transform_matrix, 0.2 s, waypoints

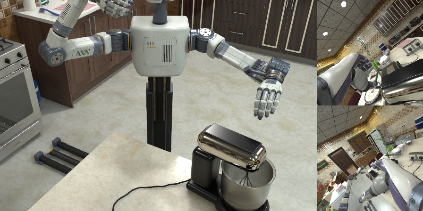R 373 -122 633, 7 96 -28, 99 -3 15, 96, tips 15 -12 123, 21 106 124, 4 106 125, -13 107 122, -28 104 102. L 761 329 387, 63 -25 -73, -64 36 -68, 48, tips 14 -15 124, 21 -78 126, 4 -78 126, -13 -77 121, -27 -80 109. Base. Camera 1720 -14 1082, -82 0 -57, 0 100 0
right matrix: -0.132 0.989 0.069 0.373 0.284 -0.029 0.958 -0.122 0.950 0.146 -0.277 0.633; gripper: 0.096; thumb: 0.015 -0.012 0.123; index: 0.021 0.106 0.124; middle: 0.004 0.106 0.125; ring: -0.013 0.107 0.122; little: -0.028 0.104 0.102
left matrix: -0.431 -0.645 0.631 0.761 -0.900 0.357 -0.249 0.329 -0.065 -0.676 -0.734 0.387; gripper: 0.048; thumb: 0.014 -0.015 0.124; index: 0.021 -0.078 0.126; middle: 0.004 -0.078 0.126; ring: -0.013 -0.077 0.121; little: -0.027 -0.080 0.109
base: 0.000 0.000 0.000

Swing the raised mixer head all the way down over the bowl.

right matrix: -0.132 0.989 0.069 0.374 0.285 -0.029 0.958 -0.122 0.950 0.146 -0.278 0.633
left matrix: -0.433 -0.645 0.630 0.734 -0.899 0.357 -0.252 0.339 -0.062 -0.675 -0.735 0.412; gripper: 0.047; thumb: 0.015 -0.016 0.124; index: 0.021 -0.077 0.126; ring: -0.013 -0.078 0.121; little: -0.027 -0.081 0.109
